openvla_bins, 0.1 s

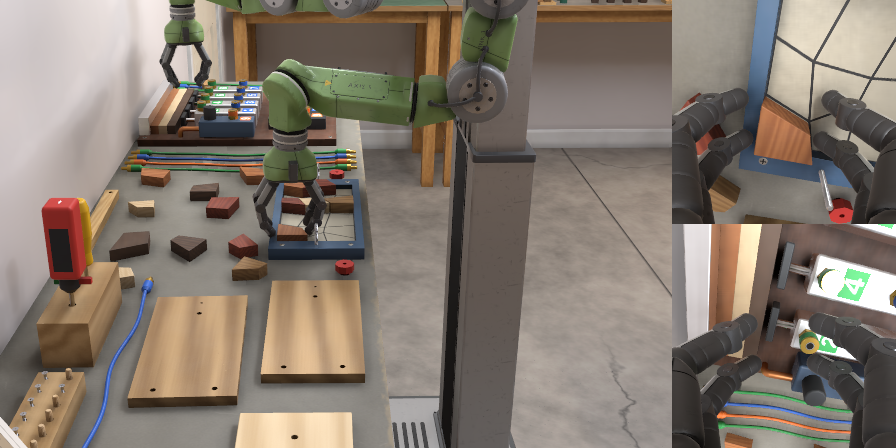R -362 -351 2195, 0 92 40, 96 -11 24, 38, tips 19 -27 147, 18 27 146, -18 27 146, -18 -27 146. L -84 0 1614, -3 91 42, 98 -5 18, 55, tips 19 36 147, 18 -35 147, -18 -35 147, -18 34 146. Base. Camera 679, 0 -92 -40

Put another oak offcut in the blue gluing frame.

128 128 128 128 128 128 77 128 128 128 128 128 128 128 128 128 128 128 128 128 125 126 128 128 128 112 128 128 128 128 128 128 128 128 128 128 128 128 128 128 128
